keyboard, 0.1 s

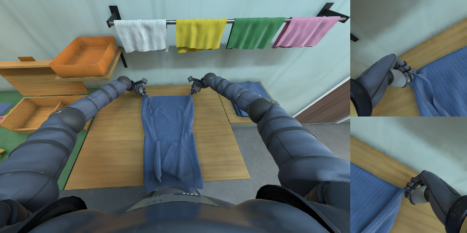R 130 586 629, -20 98 -1, -5 0 100, 0, tips 16 44 122, 21 57 125, 4 56 124, -12 53 122, -27 55 109. L -220 586 608, 20 98 1, 6 0 -100, 0, tips 16 -43 123, 21 -57 125, 4 -54 125, -12 -50 122, -28 -53 109. Base. Head -3 54. Camera 1444, 0 81 58, 100 0 0

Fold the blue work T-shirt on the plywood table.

R> a8 r1 w1 j2 L> d8 r1 w1 l2
